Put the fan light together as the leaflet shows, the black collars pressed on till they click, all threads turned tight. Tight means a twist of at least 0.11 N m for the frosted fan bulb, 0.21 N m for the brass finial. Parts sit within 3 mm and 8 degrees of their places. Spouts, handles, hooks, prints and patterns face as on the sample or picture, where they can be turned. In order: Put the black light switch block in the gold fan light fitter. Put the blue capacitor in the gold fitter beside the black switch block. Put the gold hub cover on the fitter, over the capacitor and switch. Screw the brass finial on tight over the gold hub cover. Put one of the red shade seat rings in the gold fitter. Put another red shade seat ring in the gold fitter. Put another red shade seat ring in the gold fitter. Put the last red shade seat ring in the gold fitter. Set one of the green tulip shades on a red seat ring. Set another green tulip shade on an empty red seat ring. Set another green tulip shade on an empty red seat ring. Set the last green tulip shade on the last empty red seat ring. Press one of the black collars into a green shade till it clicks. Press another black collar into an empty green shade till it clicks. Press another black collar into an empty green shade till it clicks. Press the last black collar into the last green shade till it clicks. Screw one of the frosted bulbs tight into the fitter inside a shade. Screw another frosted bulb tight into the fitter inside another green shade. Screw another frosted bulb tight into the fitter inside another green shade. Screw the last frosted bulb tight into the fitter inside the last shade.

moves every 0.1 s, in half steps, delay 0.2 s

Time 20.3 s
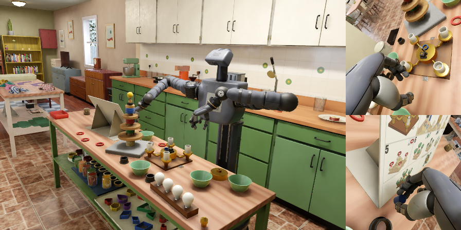C514 R432638715500600500406500533013t515534624i523562625m506562625r490541557l478541552e493566775 L540603582500600500598500481032t515476624i524430626m507430625r490460566l479461559e639558549

R537440418500478500500r499501499
R539444416498478498500i499492497m500491496
R541446414498478498500
R543450412500478500500t501513496i499493498m500492497r500501500
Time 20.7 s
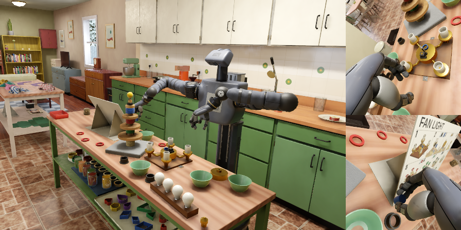C514 R439624697499600501402499518012t515535624i524562625m506563625r490542556l478542551e487568771 L540603582500600500598500481032t515476624i524430626m507430625r490460566l479461559e639558549

R547458412500478500500t501515495i499493498
R550464410500478500500t501516495i498492498m499491497
R552470410500478500500t501514496i498493498m499492497
R554476410500478500500t500511496i499495498m500494497e438502408 Le500500500
